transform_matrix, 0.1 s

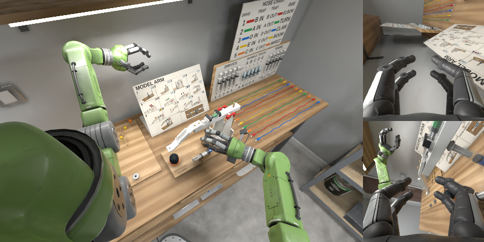R 491 134 221, 4 99 -12, 35 -13 -93, 48, tips 18 -32 146, 18 32 146, -18 31 146, -18 -31 146. L 612 504 409, 86 -35 -38, -36 12 -92, 32, tips 19 23 146, 18 -24 147, -18 -24 147, -18 24 147. Base. Head 29 49. Camera 102 40 768, 58 32 -75, 48 -88 0
right matrix: 0.936 0.349 0.042 0.491 0.003 -0.127 0.992 0.134 0.351 -0.929 -0.120 0.221; gripper: 0.048; thumb: 0.018 -0.032 0.146; index: 0.018 0.032 0.146; middle: -0.018 0.031 0.146; ring: -0.018 -0.031 0.146
left matrix: -0.369 -0.362 0.856 0.612 -0.929 0.120 -0.349 0.504 0.024 -0.925 -0.380 0.409; gripper: 0.032; thumb: 0.019 0.023 0.146; index: 0.018 -0.024 0.147; middle: -0.018 -0.024 0.147; ring: -0.018 0.024 0.147
base: 0.000 0.000 0.000
head: 0.501 0.848

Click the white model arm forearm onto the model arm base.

right matrix: 0.991 0.114 0.070 0.498 -0.064 -0.051 0.997 0.137 0.118 -0.992 -0.043 0.218
left matrix: -0.369 -0.362 0.856 0.612 -0.929 0.119 -0.350 0.504 0.025 -0.925 -0.380 0.409
head: 0.503 0.848
